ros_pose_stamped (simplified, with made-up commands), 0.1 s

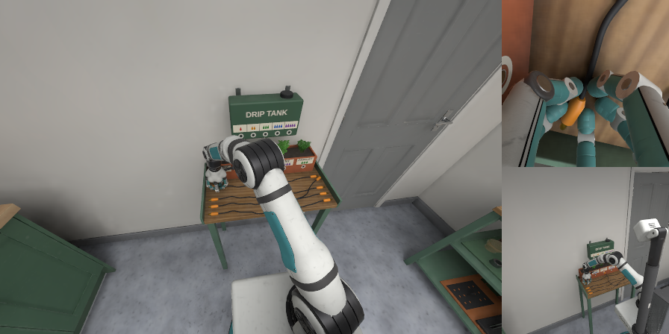R 648 273 15, 5 3 -100, -79 62 -2, 21, tips 0 -18 147, 17 -6 146, 10 14 146, -11 16 147, -24 -9 146. Base. Camera 23 176 732, 72 -10 -68, -14 -99 0
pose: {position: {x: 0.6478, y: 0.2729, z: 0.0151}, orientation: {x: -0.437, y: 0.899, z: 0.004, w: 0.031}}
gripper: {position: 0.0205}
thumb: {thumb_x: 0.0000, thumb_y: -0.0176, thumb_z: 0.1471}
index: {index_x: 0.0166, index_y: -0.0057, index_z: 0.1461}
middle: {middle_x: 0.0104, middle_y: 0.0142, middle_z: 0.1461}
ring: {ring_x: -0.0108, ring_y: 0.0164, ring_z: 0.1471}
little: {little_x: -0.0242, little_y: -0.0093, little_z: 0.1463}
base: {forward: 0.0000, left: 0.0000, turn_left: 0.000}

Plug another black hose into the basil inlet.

pose: {position: {x: 0.6472, y: 0.2727, z: 0.0096}, orientation: {x: -0.437, y: 0.899, z: 0.004, w: 0.030}}
gripper: {position: 0.0028}
thumb: {thumb_x: 0.0000, thumb_y: -0.0117, thumb_z: 0.1466}
index: {index_x: 0.0131, index_y: -0.0038, index_z: 0.1467}
middle: {middle_x: 0.0079, middle_y: 0.0112, middle_z: 0.1467}
ring: {ring_x: -0.0078, ring_y: 0.0109, ring_z: 0.1467}
little: {little_x: -0.0242, little_y: -0.0083, little_z: 0.1462}
